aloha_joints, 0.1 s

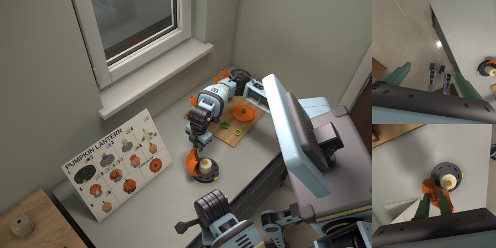R joints 116 55 -76 111 -90 100 14, 484 -277 144, 0 0 -100, -66 75 0, 22. L joints 151 37 -95 97 -65 100 -119, 494 179 307, 0 0 -100, 0 -100 0, 110. Torso joints 342. Base. Camera 574 527 1262, -3 -64 -77, -100 5 -1
[2.635, 0.645, -1.660, 1.687, -1.136, 1.741, -2.080, 1.00, 2.027, 0.968, -1.333, 1.943, -1.567, 1.737, 0.242, 0.20, 0.342, 0.000, 0.000, 0.000]

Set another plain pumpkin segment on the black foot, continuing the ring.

[2.635, 0.646, -1.660, 1.687, -1.136, 1.741, -2.080, 1.00, 2.040, 0.966, -1.325, 1.941, -1.554, 1.752, 0.244, 0.20, 0.342, 0.000, 0.000, 0.000]
